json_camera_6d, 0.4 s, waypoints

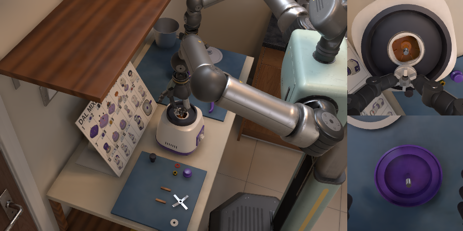R 72 -266 1845, -4 68 74, -50 62 -60, 126, tips 0 -74 145, 23 73 147, 0 73 147, -23 73 147. L 17 -27 1500, -5 67 74, 67 57 -48, 17, tips 0 18 144, 23 -78 145, 0 -17 146, -23 -79 145. Base. Camera 1291, 5 -67 -74
{"right": {"position": [0.072, -0.266, 1.845], "rotation": [0.863, 0.397, -0.314, -0.504, 0.621, -0.600], "gripper": 0.126, "thumb": [0.000, -0.074, 0.145], "index": [0.023, 0.073, 0.147], "middle": [0.000, 0.073, 0.147], "ring": [-0.023, 0.073, 0.147]}, "left": {"position": [0.017, -0.027, 1.500], "rotation": [0.741, -0.470, 0.480, 0.670, 0.570, -0.476], "gripper": 0.017, "thumb": [0.000, 0.018, 0.144], "index": [0.023, -0.078, 0.145], "middle": [0.000, -0.017, 0.146], "ring": [-0.023, -0.079, 0.145]}, "base": [0.000, 0.000, 0.000]}

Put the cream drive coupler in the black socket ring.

{"right": {"position": [0.072, -0.266, 1.845], "rotation": [0.863, 0.397, -0.314, -0.504, 0.621, -0.600], "gripper": 0.126, "thumb": [0.000, -0.075, 0.145], "index": [0.023, 0.073, 0.147], "middle": [0.000, 0.073, 0.147], "ring": [-0.023, 0.073, 0.147]}, "left": {"position": [0.022, -0.029, 1.511], "rotation": [0.714, -0.497, 0.493, 0.699, 0.549, -0.458], "gripper": 0.002, "thumb": [0.000, 0.008, 0.140], "index": [0.023, -0.078, 0.144], "middle": [0.000, 0.001, 0.138], "ring": [-0.023, -0.079, 0.145]}, "base": [0.000, 0.000, 0.000]}
